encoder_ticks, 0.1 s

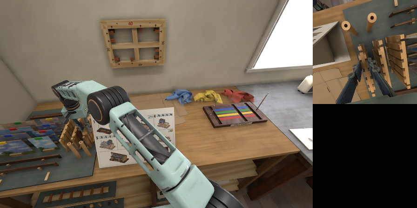R joints -37 66 13 46 -12 69 45, 538 453 119, -1 0 -100, -1 100 0, 22. Torso joints 452. Base. Camera 3 123 745, 74 -11 -67, -15 -99 0
1629,2801,2193,2566,1911,2838,2566,22,452,0,0,2048

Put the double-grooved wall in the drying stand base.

1630,2801,2193,2566,1911,2837,2566,12,452,0,0,2048
